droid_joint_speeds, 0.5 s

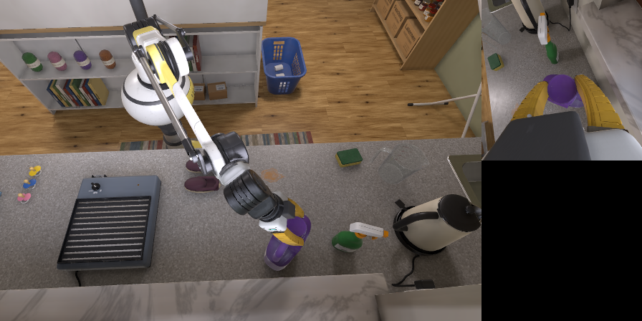R joints 64 69 92 29 71 -58, 528 -732 271, 56 -9 -83, -17 -99 -1, 55. Torso joints 273. Camera 367 -916 972, 1 50 -87, 100 -4 -1

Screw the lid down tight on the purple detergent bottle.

[-0.08, -0.27, 0.31, -0.31, -0.32, 0.74, 0.61, -0.001]
